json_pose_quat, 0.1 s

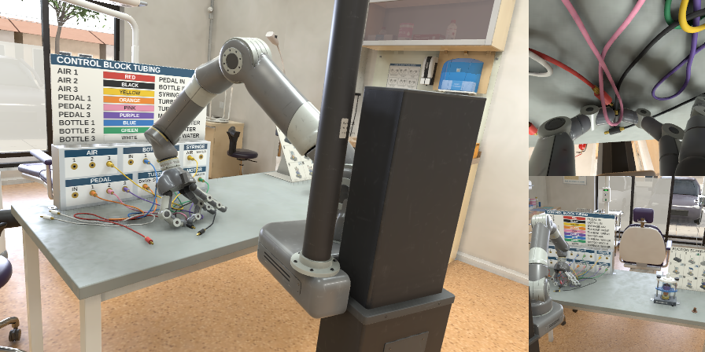R 484 245 847, -35 -23 -91, 35 -93 10, 5, tips 0 -15 158, 30 124 157, 0 13 161, -30 124 158. Base. Camera -573 540 1283, 87 -44 -24, -43 -90 10
{"arm": {"position": [0.484, 0.245, 0.847], "rotation": [0.087, 0.963, 0.163, -0.199], "gripper": 0.005, "thumb": [0.000, -0.015, 0.158], "index": [0.030, 0.124, 0.157], "middle": [0.000, 0.013, 0.161], "ring": [-0.030, 0.124, 0.158]}, "base": [0.000, 0.000, 0.000]}

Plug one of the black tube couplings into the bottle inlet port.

{"arm": {"position": [0.483, 0.245, 0.846], "rotation": [0.089, 0.962, 0.162, -0.201], "gripper": 0.000, "thumb": [0.000, 0.000, 0.148], "index": [0.030, 0.125, 0.156], "middle": [0.000, -0.014, 0.143], "ring": [-0.030, 0.127, 0.155]}}
